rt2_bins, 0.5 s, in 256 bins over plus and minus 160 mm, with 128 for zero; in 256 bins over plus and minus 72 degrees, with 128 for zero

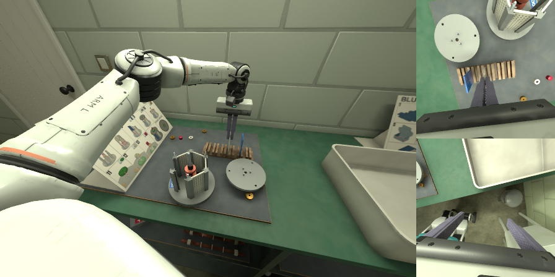R 384 -348 289, 0 0 -100, 0 -100 0, 128. L 611 225 120, 0 0 -100, -35 94 0, 3. Head 32 38. Camera 143 46 489, 67 42 -62, 53 -85 0

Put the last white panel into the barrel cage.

0 128 128 128 128 128 128 0 122 129 188 128 128 122 255 128 128
